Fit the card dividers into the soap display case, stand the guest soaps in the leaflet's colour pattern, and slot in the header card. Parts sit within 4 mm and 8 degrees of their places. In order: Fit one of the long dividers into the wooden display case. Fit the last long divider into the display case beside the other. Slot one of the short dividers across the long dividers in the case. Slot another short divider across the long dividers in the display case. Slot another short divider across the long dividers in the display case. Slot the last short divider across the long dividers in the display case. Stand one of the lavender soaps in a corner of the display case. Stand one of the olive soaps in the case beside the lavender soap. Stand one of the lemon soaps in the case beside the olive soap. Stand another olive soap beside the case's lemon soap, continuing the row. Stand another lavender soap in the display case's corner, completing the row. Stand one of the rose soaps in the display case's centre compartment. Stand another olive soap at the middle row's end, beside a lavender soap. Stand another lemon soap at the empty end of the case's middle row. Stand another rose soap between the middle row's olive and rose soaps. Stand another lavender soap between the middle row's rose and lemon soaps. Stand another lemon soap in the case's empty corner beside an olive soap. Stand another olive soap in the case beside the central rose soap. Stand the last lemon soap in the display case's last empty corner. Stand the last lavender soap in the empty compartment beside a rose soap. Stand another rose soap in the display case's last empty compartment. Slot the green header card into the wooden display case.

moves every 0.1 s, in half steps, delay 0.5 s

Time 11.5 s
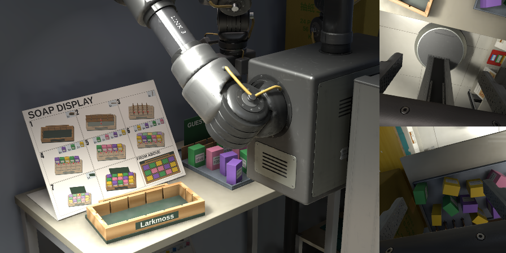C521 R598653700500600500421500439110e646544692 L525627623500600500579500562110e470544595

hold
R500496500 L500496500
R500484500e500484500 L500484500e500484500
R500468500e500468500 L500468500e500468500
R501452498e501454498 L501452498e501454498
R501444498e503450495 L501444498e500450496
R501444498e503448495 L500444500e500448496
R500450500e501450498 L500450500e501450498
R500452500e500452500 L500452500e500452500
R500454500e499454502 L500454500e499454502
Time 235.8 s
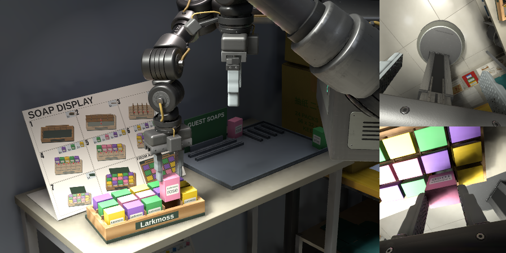C521 R485674616500600500588500547043e506579667 L521598556500600500512500599110e500514498

hold
hold
R500500500500500500510
R500500500500500500508
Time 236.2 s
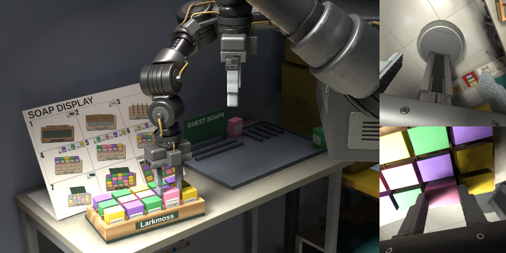C521 R485682616500600500588500547043e506585666 L521598556500600500512500599110e500514498

hold
hold
R502494505
R504484511
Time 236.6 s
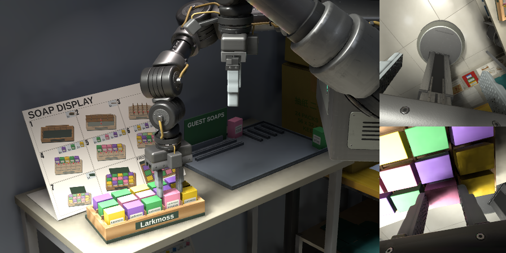C521 R485683616500600500588500547043e506585666 L521598556500600500512500599110e500514499

R511474534500504500500e513476533
R521470563500510500500e526470557
R530472596500522500500
R538476617500534500500
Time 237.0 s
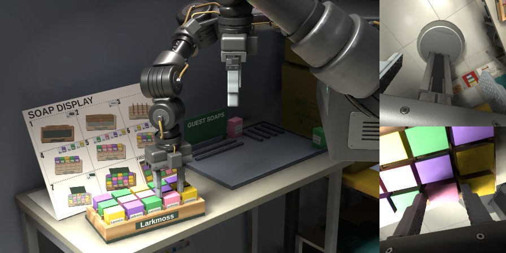C521 R485683616500600500588500547051e506585666 L521598556500600500512500599110e500514498

R542482631500542500500
R544484636500546500500
R543486633498548499500e596486596
R543486635500548500500e600484587
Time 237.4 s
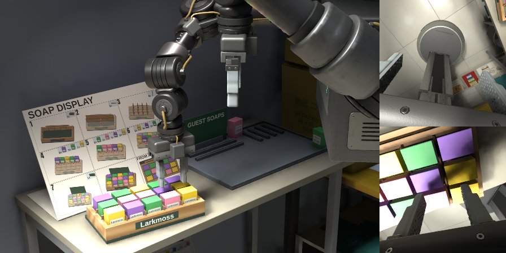C521 R488678627500600500591500541051e511580676 L521599556500600500512500599110e500515498

R543486633501546498500e601486576
R543486635501546498500e604488569
R543486635500548500500e606488561
R543486635500548500500
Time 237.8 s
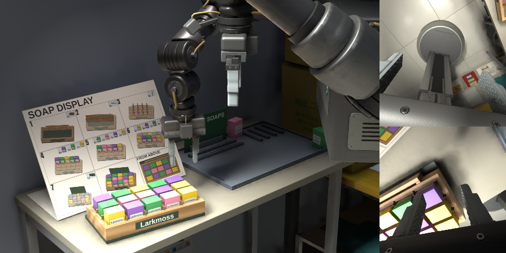C521 R495675649499600500599501517051e523579692 L521598556500600500512500599110e500515498

R544486636502548501500
R543486633500546500500
R543486635502546501500
R541486634500546500500
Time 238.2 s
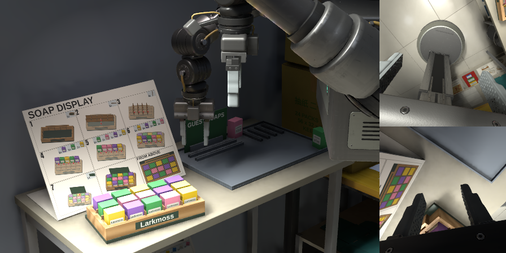C521 R503672675500600500599500486051e543576707 L521599556500600500512500599110e500515499

R541486634501546498500
R541486634501548498500e540494510
R540492627503542499500e526494506
R538498615502532501500
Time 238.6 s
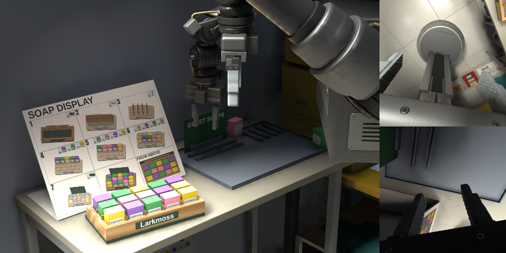C521 R511670701500600499589500455051e562575716 L521598556500600500512500599110e500515498

R529504593502518501500
R518510561502508501500
R508512530503502499500
R504508511
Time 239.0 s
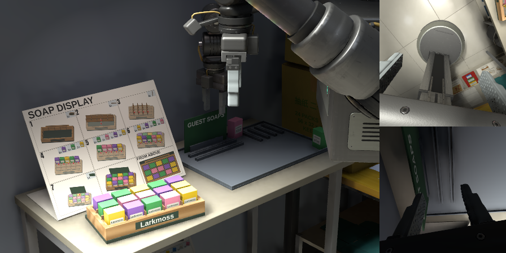C521 R520667729500600499569499428051e575574719 L521598556500600500512500599110e500515498

hold
R500500500
hold
R500502500500500500495
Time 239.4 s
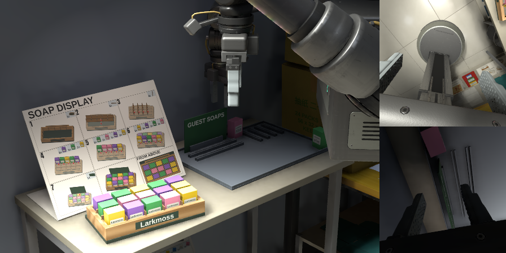C521 R524668743500600499562500422051e576575719 L521598556500600500512500599110e500515498

R499506497
R497514496
R497524496500500500495
R499532497500500500495
R501534498500500500495
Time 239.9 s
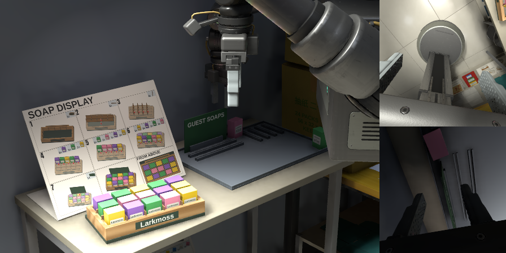C521 R525669743500600500562500422051e575575719 L521598556500600500512500599110e500514498

R502530501500500500495
R502518501500500500495
R500506500500500500495
R501500498502500501495
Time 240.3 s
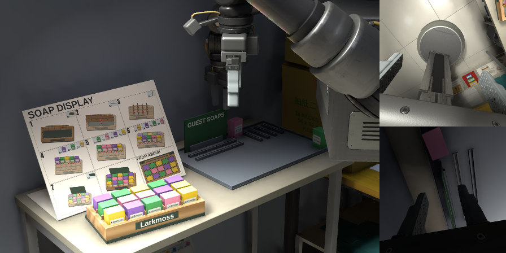C521 R524672743500600500562500422043e574576719 L521598556500600500512500599110e500514498

R501498498502500501495
R500500500500500500495
R500500500500500500495
R500500500500500500477
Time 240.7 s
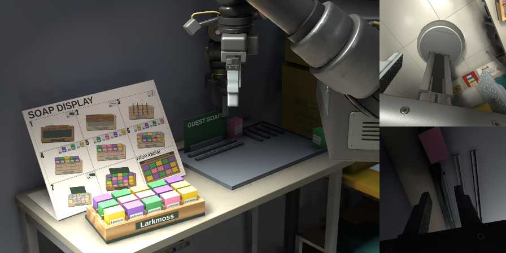C521 R524677743500600500562500422031e572578719 L521598556500600500512500599110e500514498

hold
hold
hold
hold
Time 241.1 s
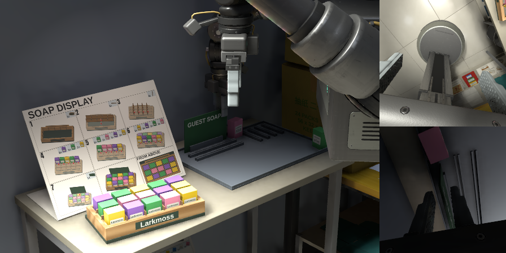C521 R524677743500600500562500422021e573578719 L521598556500600500512500599110e500514498

hold
R500494500
R500484500
R501466498
R501446498
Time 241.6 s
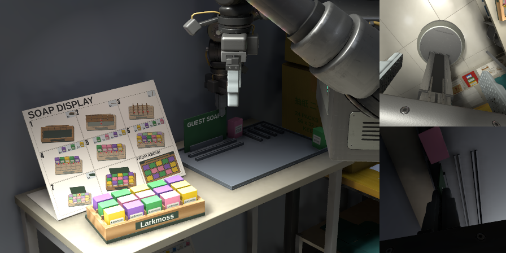C521 R524677743500600500562500422002e573578719 L521598556500600500512500599110e500514498

R499426497
R499408497
R498406486
R497420468498500499500
R491442438498502499500
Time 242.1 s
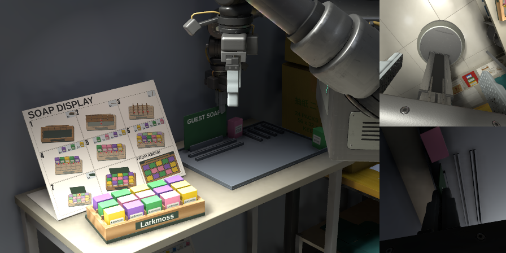C521 R524673743500600501562500422002e574577719 L521598556500600500512500599110e500514498

R487460405e515484501
R485478378497504501500e507486499
R483496362497506501500e493488497
R483508357497508501500
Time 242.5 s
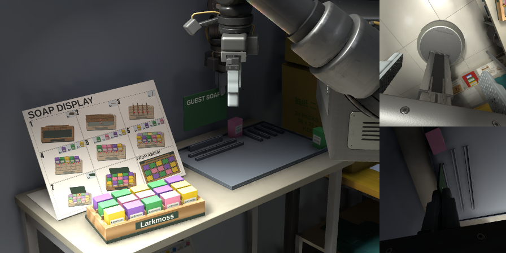C521 R524655740500600501562501422002e579572720 L521598556500600500512500599110e500514498

R481512356497508501500
R478514355495506502500
R470516358496506500500
R460516360496506500500e401484475
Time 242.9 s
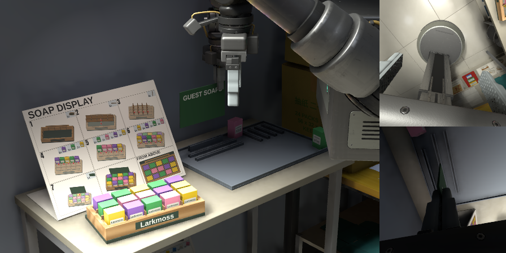C521 R522650720499600501560501420002e581570720 L521599556500600500512500599110e500514499

R449518363497508501500
R438518369497508501500
R428520376497508501500
R413518384496506503500e373498431
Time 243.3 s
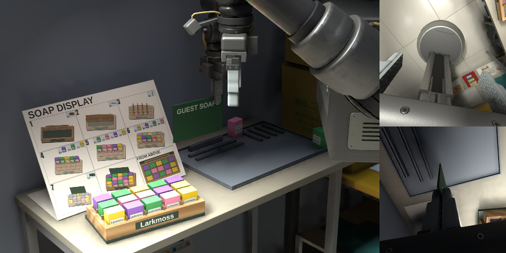C521 R518652697498600500557501418002e575569719 L521598556500600500512500599110e500515498

R404520395496506503500
R399520406499506502500
R396522411499506502500
R407524425499506502500
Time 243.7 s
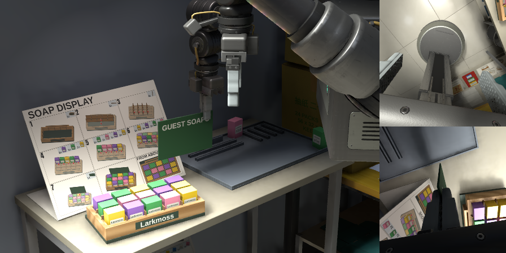C521 R508655672498600500553501415002e554567713 L521598556500600500512500599110e500514499

R427526444
R454526465
R477524483
R491518496
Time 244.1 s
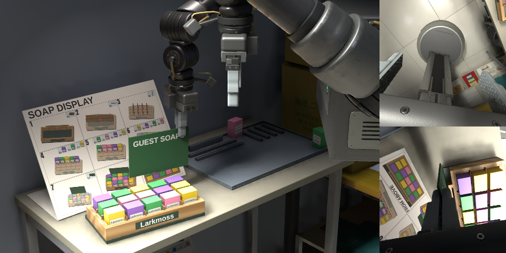C521 R490659652497600498549500413002e530567699 L521598556500600500512500599110e500514499

R498510499
hold
hold
hold
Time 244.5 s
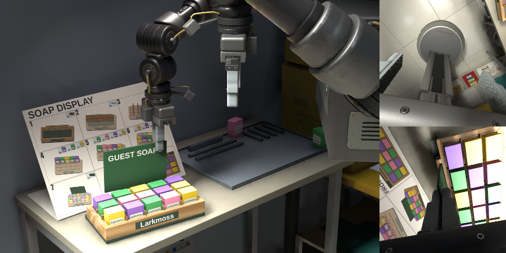C521 R477664641497600498547500412002e517571685 L521599556500600500512500599110e500514499

hold
R498500499
R498502499
hold
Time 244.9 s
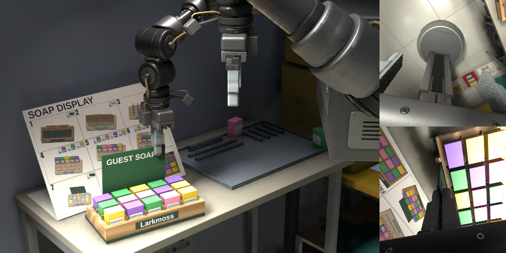C521 R476666641496600498547500412002e516573684 L521598556500600500512500599110e500514499

R499502497
R499504497
R500508500
R502510501
R504510502
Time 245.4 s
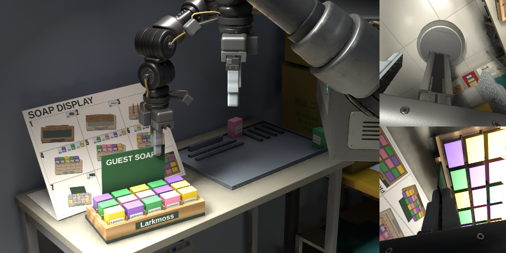C521 R476666641496600498547500412002e516573684 L521598556500600500512500599110e500514499

R505508503
R504508502
R502510501
R498512499501500498500e489500490
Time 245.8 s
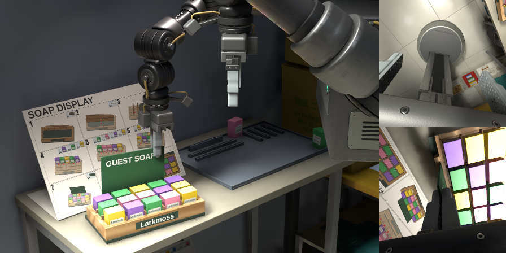C521 R476667641497600498547500412002e516574684 L521598556500600500512500599110e500514499

R496512498503500495500
R495510497504500495500
R495508497504500495500
R496510498
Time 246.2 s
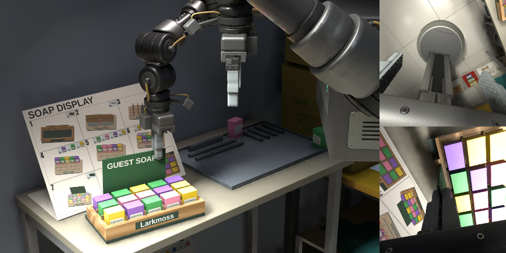C521 R477669641496600498547500412002e516575684 L521598556500600500512500599110e500514499

R498510499501500498500
R500512500
R500512500
R500514500
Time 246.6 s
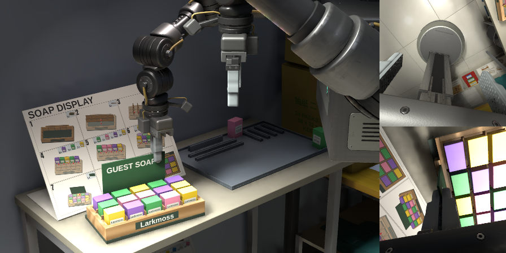C521 R476671641499600499547500412002e514575681 L521598556500600500512500599110e500515498

R500512500
R500510500
R500506500
hold
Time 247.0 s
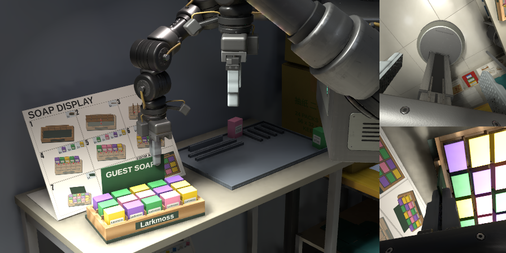C521 R476673641500600500547500412002e513576680 L521598556500600500512500599110e500515498

hold
hold
R500500500500500500528
hold
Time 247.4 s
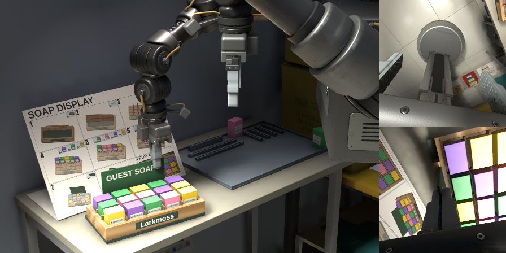C521 R476676641500600500547500412002e513578679 L521598556500600500512500599110e500515498

hold
hold
hold
hold
hold
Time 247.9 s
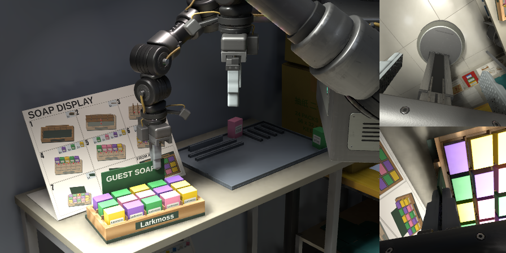C521 R476676641500600500547500412003e513578679 L521598556500600500512500599110e500515498

R500490500
R500476500
R500454500
R504438502
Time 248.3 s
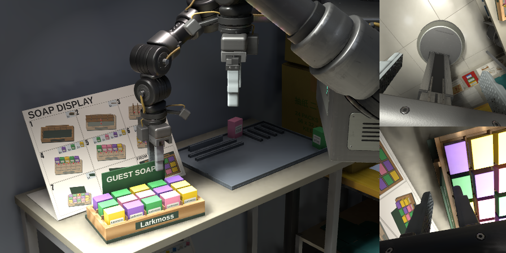C521 R475676641500600500547500412030e513578679 L521598556500600500512500599110e500515498

R515434511
R533440524e528450535
R557456547e546444553
R581466567
R598478579
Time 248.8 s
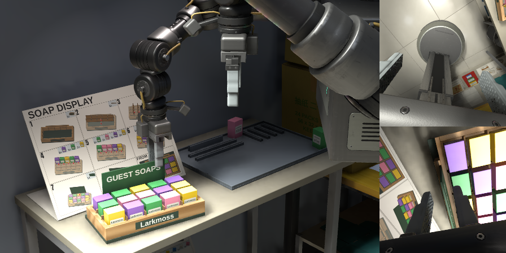C521 R475672641500600500547500412030e513576680 L521598556500600500512500599110e500515498

R606484585
R607488588
R607488588
R599488580e616500568
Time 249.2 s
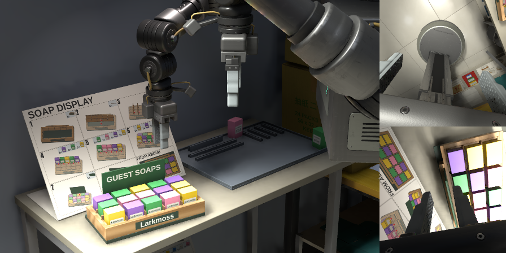C521 R481661645500600501547501412030e518566686 L521599556500600500512500599110e500515498

R587490570e606500552
R566494553
R543496536
R521498517
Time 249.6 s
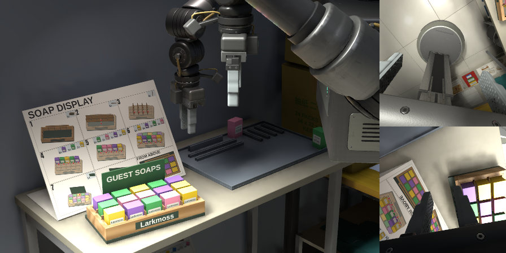C521 R500657661500600500547500412030e537564703 L521598556500600500512500599110e500515498

hold
hold
hold
hold
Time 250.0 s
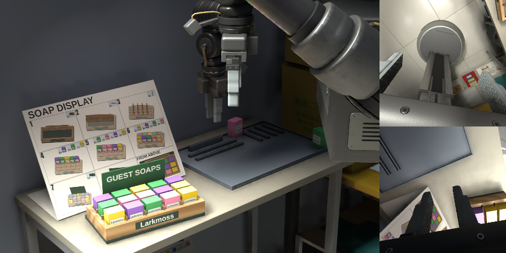C521 R518655676500600500547500412030e560565715 L521598556500600500512500599110e500515498

hold
hold
hold
hold
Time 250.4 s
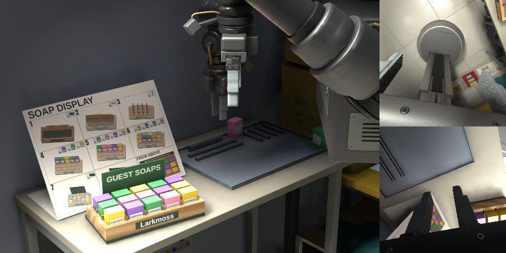C521 R520655677500600501547500412030e561565715 L521598556500600500512500599110e500515498

hold
hold
hold
hold
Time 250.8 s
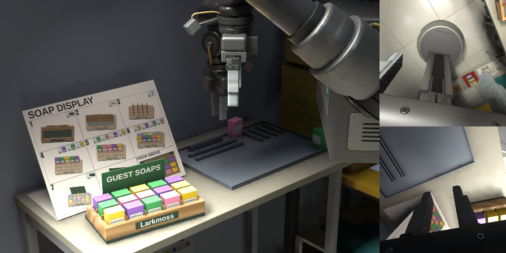C521 R520655677500600501547500412030e561565715 L521598556500600500512500599110e500515498

hold
hold
hold
hold
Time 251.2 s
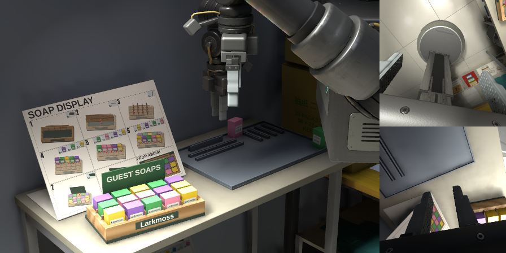C521 R520655677500600501547500412030e561565715 L521598556500600500512500599110e500515498

hold
hold
hold
hold
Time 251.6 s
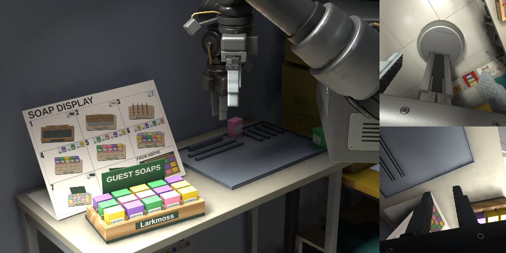C521 R520655677500600501547500412030e561565715 L521598556500600500512500599110e500515498

done
